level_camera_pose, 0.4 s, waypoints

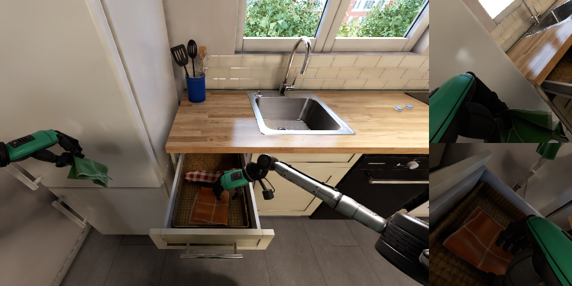R 48 576 337, -12 99 0, -99 -12 -2, 42, tips 15 18 124, 21 75 125, 4 75 125, -13 76 121, -28 77 109. L -411 349 340, 21 90 38, -45 43 -78, 0, tips 15 -36 126, 21 -50 126, 3 -50 126, -12 -47 122, -28 -49 110. Base. Head 0 39. Camera 648, 0 66 75, 100 0 0
R512644334488599500401488498042t500500500i500500500m500500500r500500500l500500500 L397587335521590538455543422000t500500500i500500500m500500500r500500500l500500500 B500500500 E500500

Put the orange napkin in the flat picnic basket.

R512636334497600500400497498042m500500501 Lt503471488i498515493m501508496 E501500
